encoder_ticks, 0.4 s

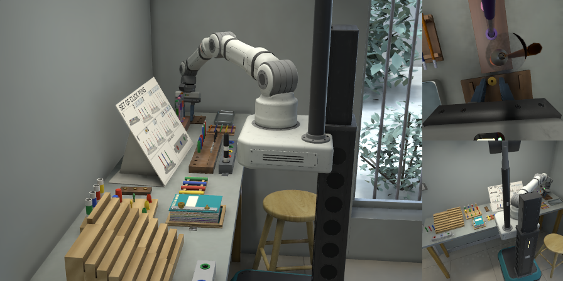R joints 54 77 44 7 68 -147, 497 -550 804, 0 19 -98, 100 0 0, 28. Torso joints 554. Base. Camera -53 1874 1531, 17 -93 -32, -98 -18 0
2658,2921,2548,2128,2823,381,28,554,0,0,2048

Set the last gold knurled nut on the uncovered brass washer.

2658,2919,2554,2128,2820,380,21,554,0,0,2048
